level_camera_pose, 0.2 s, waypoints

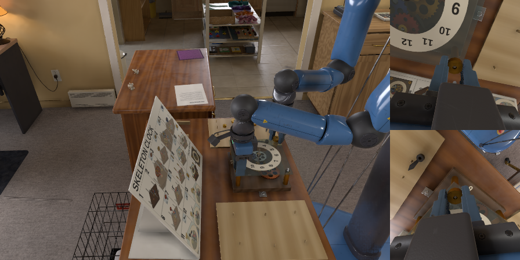R 277 660 868, 0 100 0, 78 0 -63, 24. L 124 659 710, 0 100 0, 8 0 -100, 24. Base. Camera 752, -1 58 81, 100 2 0
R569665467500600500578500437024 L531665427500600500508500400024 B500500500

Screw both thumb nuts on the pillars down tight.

R569665467500600500578500437032 L531665427500600500508500400035
